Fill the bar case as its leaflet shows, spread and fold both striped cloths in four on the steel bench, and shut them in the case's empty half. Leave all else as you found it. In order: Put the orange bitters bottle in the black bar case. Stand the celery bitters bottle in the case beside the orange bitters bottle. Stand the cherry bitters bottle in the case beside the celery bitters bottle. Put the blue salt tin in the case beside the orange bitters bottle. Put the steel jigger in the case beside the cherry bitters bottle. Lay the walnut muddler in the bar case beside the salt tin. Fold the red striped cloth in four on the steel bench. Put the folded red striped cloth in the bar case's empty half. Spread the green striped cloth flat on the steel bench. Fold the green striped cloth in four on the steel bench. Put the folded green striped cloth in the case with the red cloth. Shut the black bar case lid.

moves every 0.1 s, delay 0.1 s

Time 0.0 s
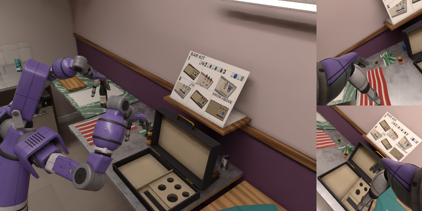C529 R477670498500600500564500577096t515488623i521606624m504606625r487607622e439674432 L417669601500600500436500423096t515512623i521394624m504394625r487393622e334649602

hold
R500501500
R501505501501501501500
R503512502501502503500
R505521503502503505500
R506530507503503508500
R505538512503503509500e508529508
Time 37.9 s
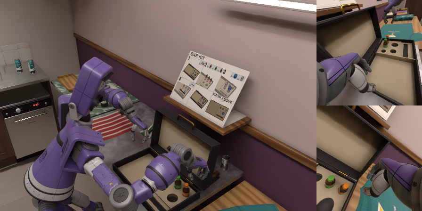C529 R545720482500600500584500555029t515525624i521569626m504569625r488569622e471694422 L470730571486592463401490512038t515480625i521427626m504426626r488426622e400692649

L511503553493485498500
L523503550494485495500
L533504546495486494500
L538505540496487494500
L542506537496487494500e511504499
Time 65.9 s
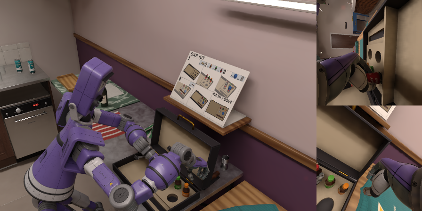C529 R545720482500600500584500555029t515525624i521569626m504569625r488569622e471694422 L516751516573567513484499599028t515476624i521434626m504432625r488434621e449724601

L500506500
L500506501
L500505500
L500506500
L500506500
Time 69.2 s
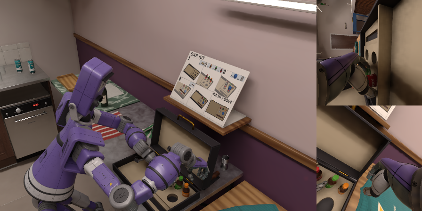C529 R545720481500600500584500555029t515525624i521569626m504569625r488569622e471694422 L516755515574567512485499599068t513493625i521410626m504410625r487406622e448725601

L486483502t508517498
L485478500t505509499r500503500
L485472497t497493501
L482471501499499502500t495489501
L478474511498497506500t495490501
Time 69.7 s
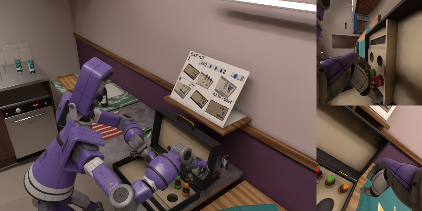C529 R545720482500600500584500555029t515525624i521569626m504569625r488569622e471694422 L509744515573567512484500599079t519504624i521410626m504410625r488409622e449722603

L475477523496495510500
L474483532494493513500t499498500
L473487537493492515500
L473489538492491516500e482492533
L473488539492491517500
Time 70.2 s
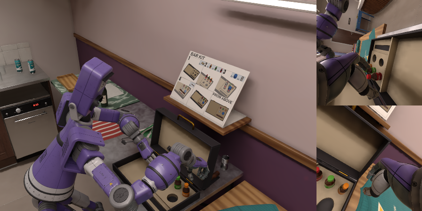C529 R545720482500600500584500555029t515525624i521569626m504569625r488569622e471694422 L495734529557581512473505596072t515497624i521410626m504410625r487409622e443718616

L473488539493492516500
L473488539493492516500
L473489538492491516500
L473489538492491516500
L473489539493492517500
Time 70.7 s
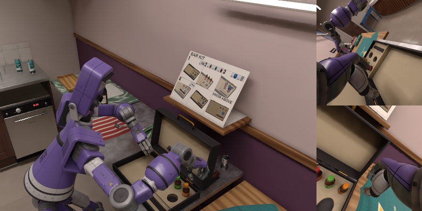C529 R545720482500600500584500555029t515525624i521569626m504569625r488569622e471694422 L479729549531595506457509590072t515497624i521410626m504410625r487409622e428714633

L475490540493492517500
L479490540492492517500
L484491538492491516500
L488491538492491516500
L493493537492492516500
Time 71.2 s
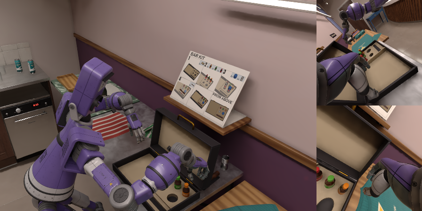C529 R545720482500600500584500555029t515525624i521569626m504569625r488569622e471694422 L467724568503600495442506581072t515497624i521410626m504410625r487409622e409708644

L498494538492492517500
L504494540493490514500
L511494544494486509500
L518495547494483506500e483491505
L527496548494483504500e492493503
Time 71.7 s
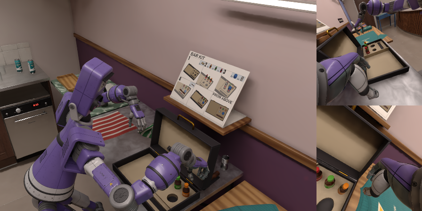C529 R545720482500600500584500555029t515525624i521569626m504569625r488569622e471694422 L468720589483596479426502568072t515497624i521410626m504410625r487409622e398704648

L534498544495484504500
L540500541495485504500
L543500538495485503500
L543500536496486503500
L545503534496485503500
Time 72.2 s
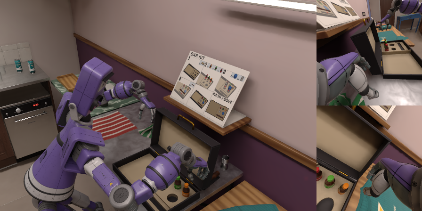C529 R545720482500600500584500555029t515525624i521569626m504569625r488569622e471694422 L486719611484592464410502544072t515497624i521410626m504410625r487409622e407704646

L547507529495484504500
L549514520496485503500
L549521508497488502500
L547527496498491500500e532503482
L544532486499493500500
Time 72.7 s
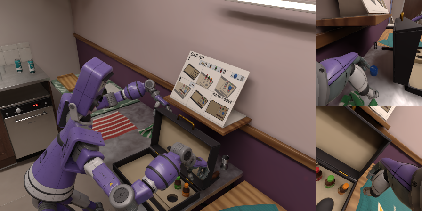C529 R545720482500600500584500555029t515525624i521569626m504569625r488569622e471694422 L511725621489587453402499522072t515497624i521410626m504410625r487409622e425705638

L539534479500494499500
L537535475500495499500
L533532476500495499500
L526525480500496500500
L517517486
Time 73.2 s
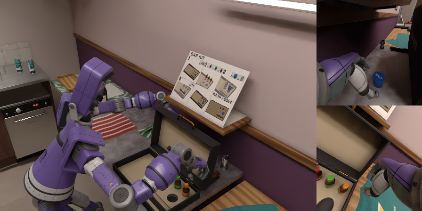C529 R545720482500600500584500555029t515525624i521569626m504569625r488569622e471694422 L530742611493586450401499512072t515497624i521410626m504410625r487409622e438709626

L508507493501499499500
hold
hold
hold
hold
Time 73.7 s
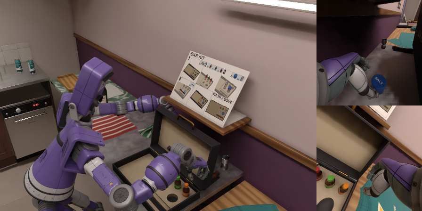C529 R545720482500600500584500555029t515525624i521569626m504569625r488569622e471694422 L533745609495587451401500511072t515497624i521410626m504410625r487409622e439710625

L500504497
L499508494
L499513491
L499517489
L499519486
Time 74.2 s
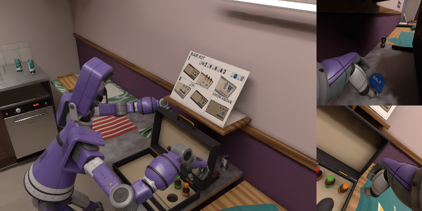C529 R545720482500600500584500555029t515525624i521569626m504569625r488569622e471694422 L533750605495587451401500511072t515497624i521410626m504410625r487409622e438713624

L499518487
L499515489
L500510492499500500500
L500505496
hold
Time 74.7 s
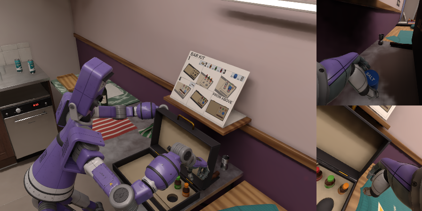C529 R545720482500600500584500555029t515525624i521569626m504569625r488569622e471694422 L532756600495586450401500511072t515497624i521410626m504410625r487409622e438717623

hold
L500500500t500497500i500502500m500503500r500503500
Lt500494500i500504500m500505500r500505500
Li500504500m500505500r500505500
Lt500495500i500504500m500505500r500505500
Lt500495500i500505500m500505500r500505500
Lt500495500m500505500r500505500
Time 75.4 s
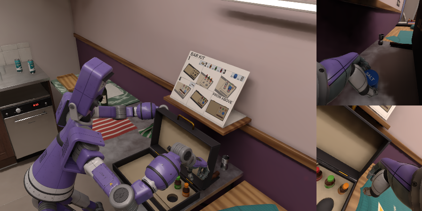C529 R545720482500600500584500555029t515525624i521569626m504569625r488569622e471694422 L532756600495586450401500511060t515491624i521415626m504416625r488416622e438717623

Lt500496500i500505500m500505500r500505500
Lt500501500i500505500m500505500r500505500
Li500505500m500505500r500505500
Li500505500m500499500r500505500
Lt500501500i500505500m500498500r500505500
